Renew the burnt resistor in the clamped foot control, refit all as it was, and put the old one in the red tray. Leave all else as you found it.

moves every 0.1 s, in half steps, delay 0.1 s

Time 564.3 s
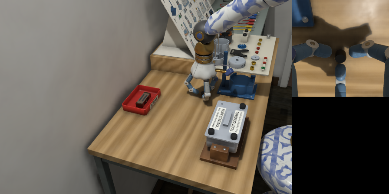C536 R539655462499600501417500444030t500477632i520512633m480512632e595549421

Rt500505500m504498500
Rt500504500i495497499m504497500
Rt500503500i495497499m504497500
Rt500503500i496497500m504497500
Ri500500501m504498500
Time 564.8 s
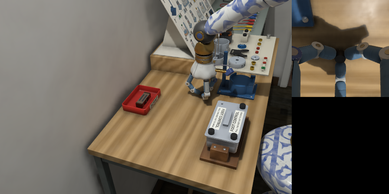C536 R539655462499600501417500444014t500484633i512507632m486508633e595549421

Rt500503498i496498497m504498497
Rt500509494i488493490m512493491
Rt500511492i484491487m514492488
hold
R500496498t500510493
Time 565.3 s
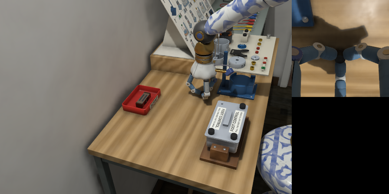C536 R539655462499600501417500444012t500486632i512507632m488507632e595549421

R500490500
R502488500i485491487m514492488
R502486500
R500484500t500511492i484491487m515491488
R500488500i483490486m515491487
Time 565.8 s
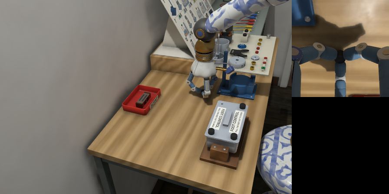C536 R539653462499600500417500444012t500486632i512507632m488507632e596549420

R500494500m516491487
Rt500512491i483490485
Rm516490486
Ri482489484m517490486
R502490490500504500500t500513491m517490485
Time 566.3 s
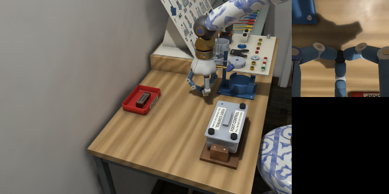C536 R539651462499600501417500444012t500486632i512507632m488507632e596549419

R506472475500512500500t500513490i481489483m518490484
R511458453500522500500m518489484
R517452434500528500500t500514490i480489482
R520450420500532500500t500514489i480488481m519489483
R522452413500534500500
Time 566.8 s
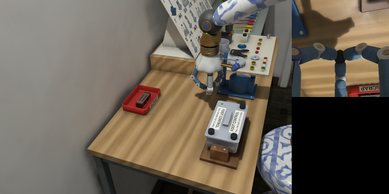C536 R543641448498600501407499463012t500486632i512507632m488507632e607545409

R522458413498534500500
R521464415498534500500
R519474424498528500500
R512490445498520498500
R507502471497512497500
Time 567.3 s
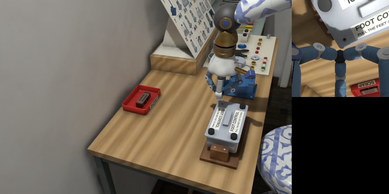C536 R548633427499600502401499490012t500486632i512507632m488507632e620543398

R503502488
hold
hold
hold
R500502500
R498506500
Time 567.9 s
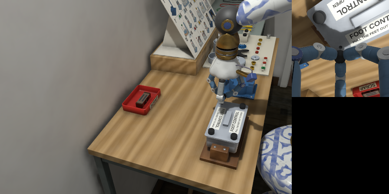C536 R548633425499600500400499492012t500486632i512507632m488507632e620543398

R498510502
R498510502
R500510500
R500510498
R500510500
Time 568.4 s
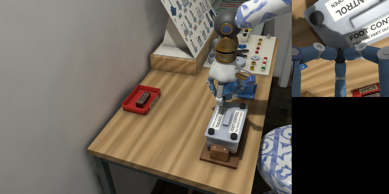C536 R548636425499600500400499492012t500486632i512507632m488507632e619543399

R500510500
R500510500500502502500
R500508500
R500508500500500500500
R500510500
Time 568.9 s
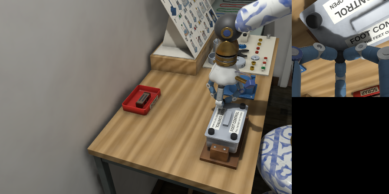C536 R548639425499600500400499492012t500486632i512507632m488507632e618543399

R500508500
R500500500
hold
hold
hold
hold
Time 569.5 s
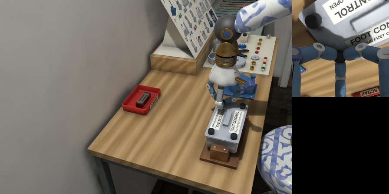C536 R548639425499600500400499492012t500486632i512507632m488507632e618543399

hold
R500504500t500516488i477487477m522487480
R500508500t500519485i475485472m524486475
R500512500i474485472m525485475
R500516500
R500520500
R500522500t500520484i474485473m525485474
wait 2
R500514500
R500508500
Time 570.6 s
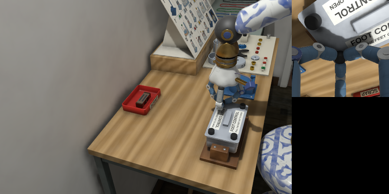C536 R548639425498600500400499492012t500486631i512507631m488507631e618543400

R500502500
R500498500
R500496500
hold
R500496500
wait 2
R500500500
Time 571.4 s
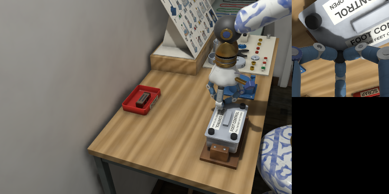C536 R548639425499600500400499492012t500486632i512507632m488507632e618543399

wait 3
R500498500t500513491i482490485m517490486
R500496500t500502499i496498498m504498498
Rt500499500i501500500m499500500
Rt500498500i501501500m499501500
Rt500498500i502501500m498501500
R500496500t500497499i502501499m498501499
R500480500t500493500i507504500m494504500
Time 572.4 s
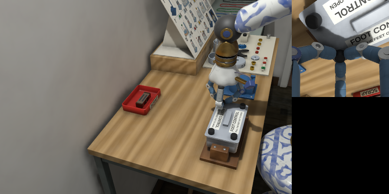C536 R548639425499600500400499492016t500483633i513508633m486508632e618543399

R502462498t500488500i511506500m489506500
R509444488t500489500i511506500m489506500
R514432474t500493500m493504500
R519426463
R521426460
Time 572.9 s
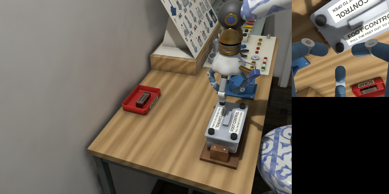C536 R550625421498600500400499492042t500470632i525514632m475515632e627544394

R521438464
R516456473
R509476486
hold
hold
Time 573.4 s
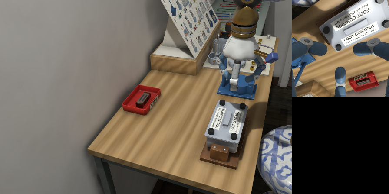C536 R554612414499600500400499492044t500470632i526515632m474515632e633545391

hold
hold
hold
hold
hold
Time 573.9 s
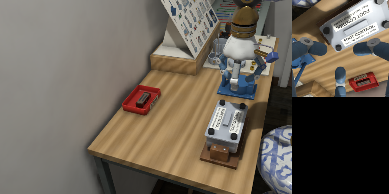C536 R554612414499600500400499492044t500470632i526515632m474515632e632545391

hold
hold
hold
hold
hold
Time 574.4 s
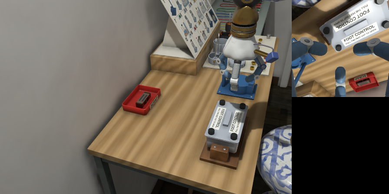C536 R554612414499600500400499492044t500470632i526515632m474515632e632545391

done
